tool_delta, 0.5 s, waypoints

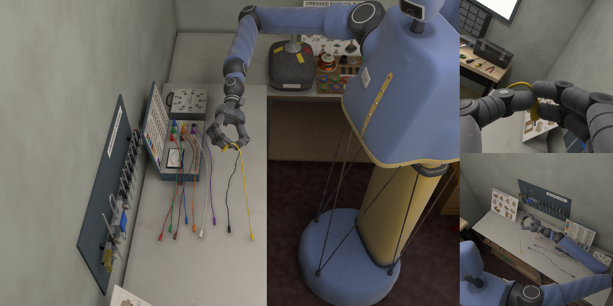R -29 1182 1003, -9 4 -99, -90 -44 7, 0, tips 0 -13 159, 15 4 160, -15 12 161. Base. Camera 2503, -1 77 64, 100 2 0

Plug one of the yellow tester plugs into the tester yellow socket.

R527502471500500500500t500510494i500493495m500490495
